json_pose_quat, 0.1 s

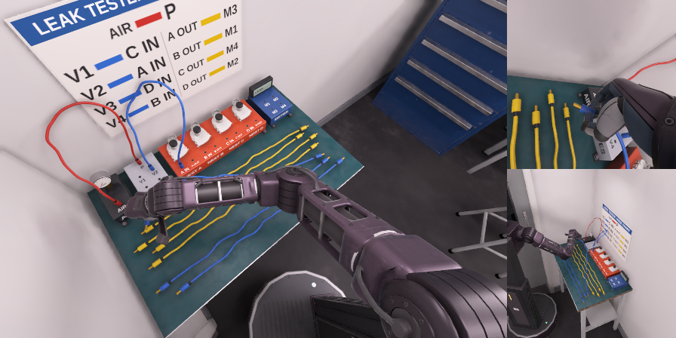R 515 -394 903, 6 -3 -100, 98 -18 7, 2, tips 15 27 91, 16 46 92, 6 37 54, -8 34 49, -17 31 46. Base. Camera 270 -212 1525, -7 -44 -89, -100 8 4
{"arm": {"position": [0.515, -0.394, 0.903], "rotation": [0.032, 0.767, 0.641, 0.014], "gripper": 0.002, "thumb": [0.015, 0.027, 0.091], "index": [0.016, 0.046, 0.092], "middle": [0.006, 0.037, 0.054], "ring": [-0.008, 0.034, 0.049], "little": [-0.017, 0.031, 0.046]}, "base": [0.000, 0.000, 0.000]}

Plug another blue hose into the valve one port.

{"arm": {"position": [0.526, -0.417, 0.908], "rotation": [0.073, 0.729, 0.680, -0.024], "gripper": 0.000, "thumb": [0.018, 0.050, 0.076], "index": [0.021, 0.025, 0.075], "ring": [-0.008, 0.034, 0.048], "little": [-0.016, 0.031, 0.047]}}
